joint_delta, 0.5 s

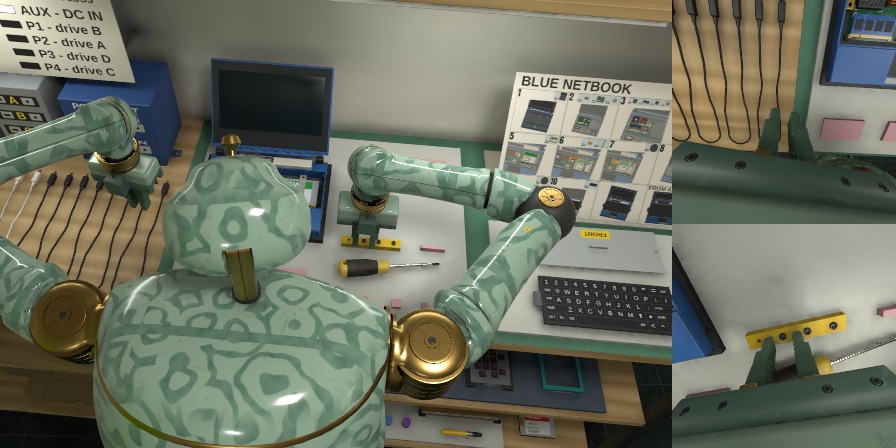R joints 109 42 -96 121 124 -103 112, 443 -153 875, 0 0 -100, -1 -100 0, 23. L joints 121 66 -89 129 143 -119 94, 419 273 969, 6 -1 -100, -17 -99 0, 12. Torso joints 208. Base. Camera -246 -124 1842, 60 3 -80, 8 -100 3

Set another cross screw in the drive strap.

R497499499497497501497477 B500500500
